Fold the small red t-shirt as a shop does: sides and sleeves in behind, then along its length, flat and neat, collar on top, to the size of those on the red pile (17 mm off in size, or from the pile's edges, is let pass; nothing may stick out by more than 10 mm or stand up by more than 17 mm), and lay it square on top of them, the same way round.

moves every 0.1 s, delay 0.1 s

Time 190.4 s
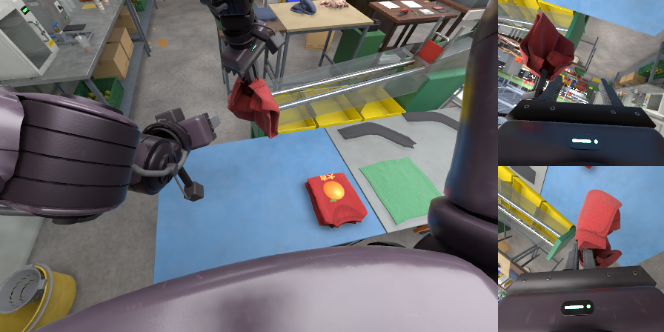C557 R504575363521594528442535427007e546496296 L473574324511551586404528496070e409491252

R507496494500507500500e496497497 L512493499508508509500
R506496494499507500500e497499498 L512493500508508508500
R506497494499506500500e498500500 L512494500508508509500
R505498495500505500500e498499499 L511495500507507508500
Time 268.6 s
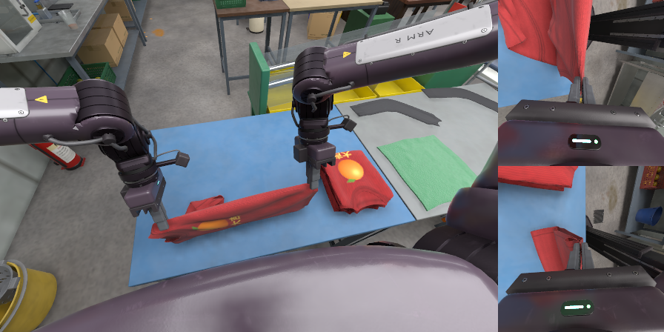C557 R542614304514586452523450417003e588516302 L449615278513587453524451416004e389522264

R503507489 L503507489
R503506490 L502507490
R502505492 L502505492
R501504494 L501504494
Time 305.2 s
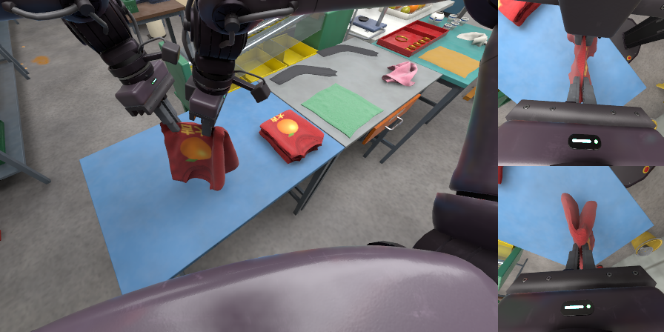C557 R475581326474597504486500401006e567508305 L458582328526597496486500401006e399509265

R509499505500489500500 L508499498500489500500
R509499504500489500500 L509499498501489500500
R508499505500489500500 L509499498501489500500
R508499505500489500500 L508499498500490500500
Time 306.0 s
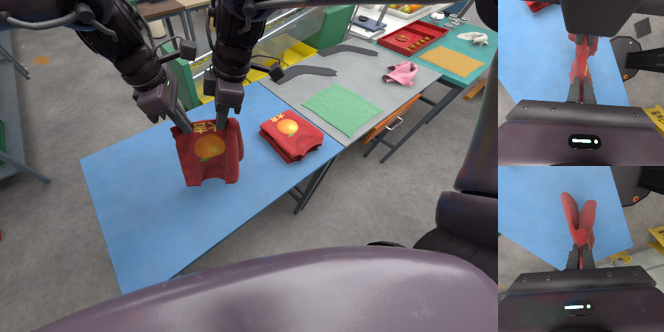C557 R482581331474597495519500402006e570508304 L464582327525597505519500402006e398512266

R505500502500492500500 L506499498500492500500e502499501
R505500502500493500500 L506499498500493500500
R504499502501494500500 L505499498500494500500
R504499502501494500500 L504500498500494500500
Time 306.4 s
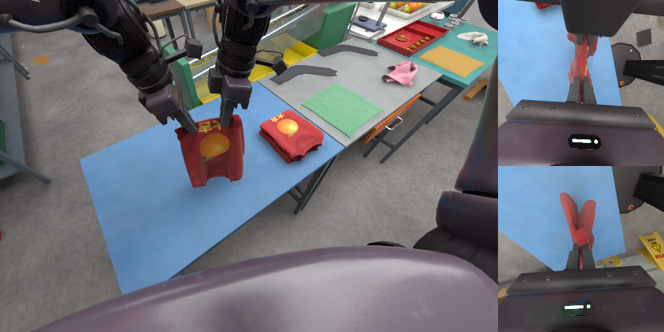C557 R484582332475597492529500404006e570507304 L467581327525597508529500404006e398511266

R503499501500495500500 L504500499500495500500
R502499500500497500500 L503499499500496500500
R502499500500498500500 L502499498
R501499500500498500500 L501499498
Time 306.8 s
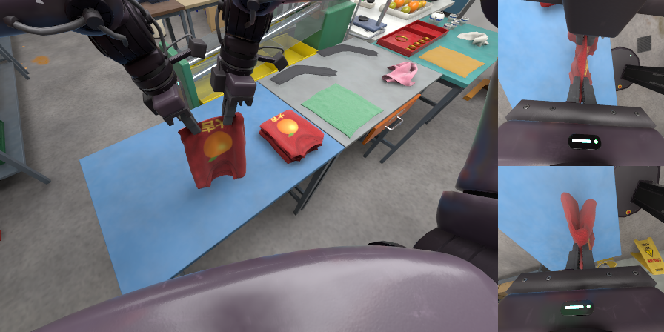C557 R485581333476597491535500406006e570507304 L468582327524597509536500407006e399512266

L501499499501499500500
hold
hold
hold
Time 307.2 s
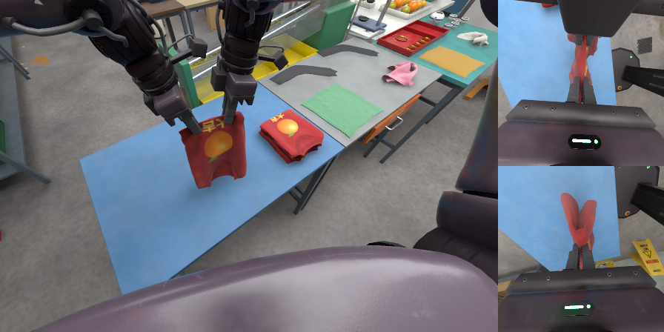C557 R485581334476597491537500407006e570507304 L469581327524597510536500407006e398512266

hold
R500500498
hold
hold
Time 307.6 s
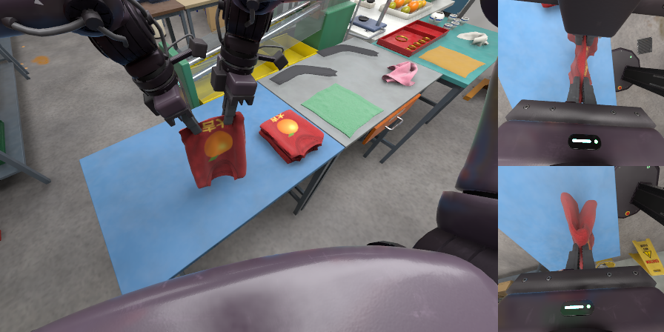C557 R485582333476597491537500407006e570507304 L469581327524597510536500407006e398512266

hold
hold
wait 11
R500499498498500499500
R500499498497500498500 L500499499502500501500
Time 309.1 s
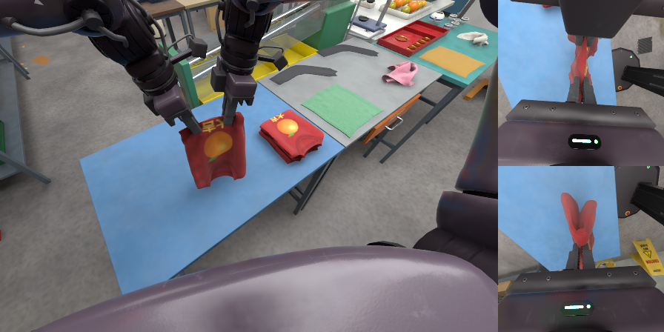C557 R485581333476597490537500407006e569507304 L469581327524597510536500407006e398512266

R500500498495500498500e488497501 L500499499504500502500
R501499499493500497500 L500499498505499502500
R501499499491500497500 L500499498505499502500
R500500498490499496500 L501499499506500502500
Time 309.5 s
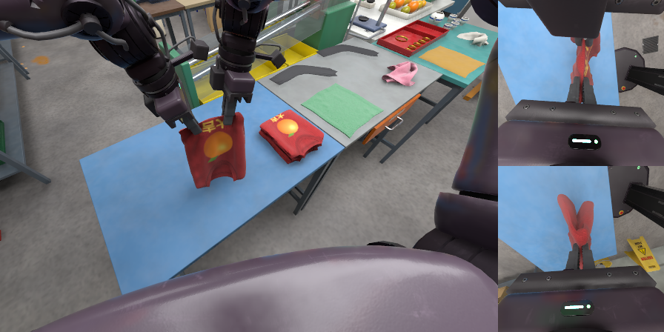C557 R485581333480596482536490407006e564506304 L468581326522596515537507407006e398511265

R500500499489499495500 L501500500507500502500
R500499499488500495500 L500500499508500503500
R500499498488500495500 L500499499508500503500
R500500497488500496500e463497496 L501498499508500503500
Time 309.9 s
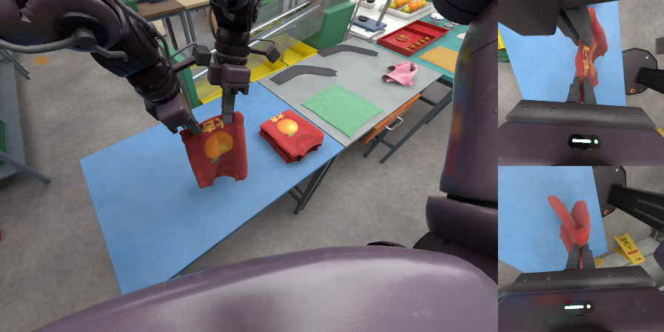C557 R485582333486593465535471411006e551506305 L469582327518595526536518408006e397511264

R500500498489500496500 L501499498507500503500
R501499499490500496500 L501499498507500503500
R501499498491500496500 L501499499506500502500
R501500498492500497500 L501499499505500502500
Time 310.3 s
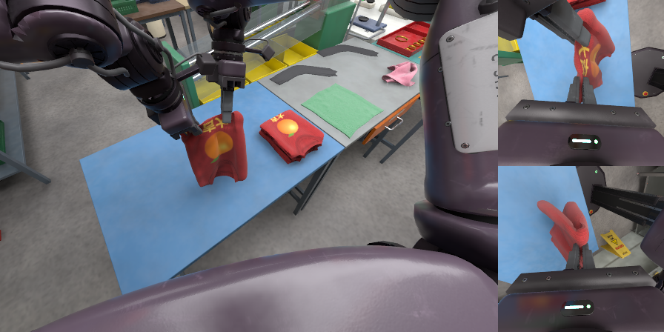C557 R485582333492586450533455417006e536505302 L469582327514592536535529411006e397510263

R500500499494500498500e487503497 L501500499504500502500
R501500498496500498500 L501500499503500501500e502498499
R503499498498501499500e499501501
Re501501502
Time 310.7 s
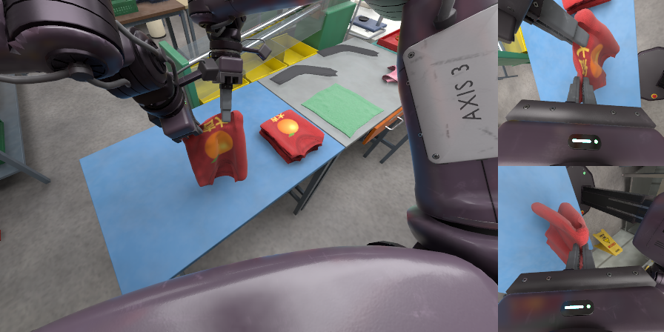C557 R485581333495582443531447421006e533504300 L469582327512591540534534412006e397508262

hold
hold
hold
L501499499
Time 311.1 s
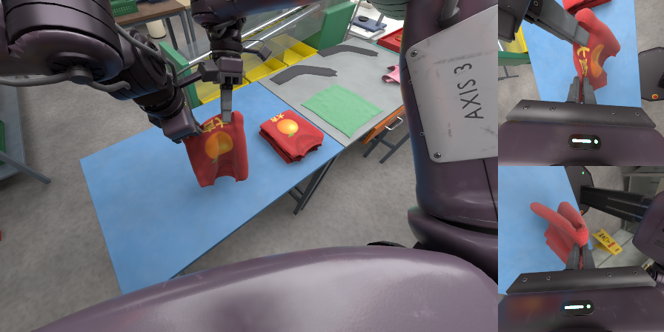C557 R485582333495582443531447421006e533504301 L469582327512591540534534412006e397509262

hold
hold
hold
hold
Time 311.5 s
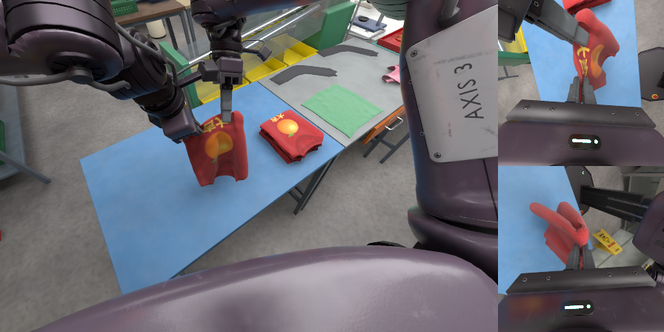C557 R485582333495582443531447421006e533504301 L469582327512591540534534412006e397509262

hold
hold
hold
hold
hold
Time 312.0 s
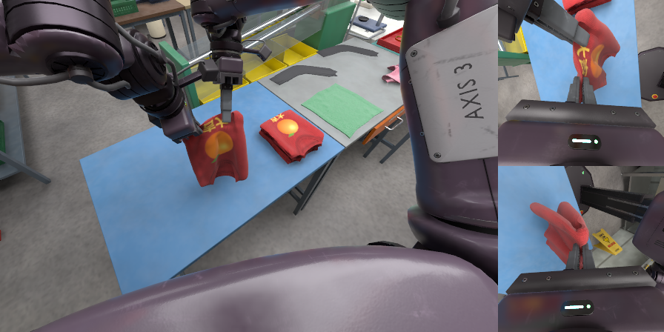C557 R485582333495582443531447421006e533504301 L469582327512591540534534412006e397509262

hold
B500499501
B500494503
B500486508
B500477513
B499468517
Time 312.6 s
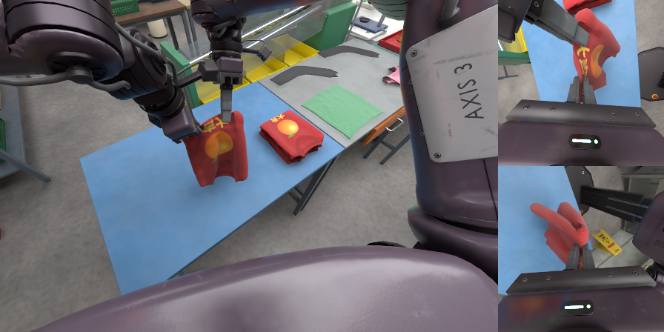C557 R485582333495582443531447421006e536504301 L469582327513591540534534412006e400509262

B499461520
B500455524
B500450528
B500445531
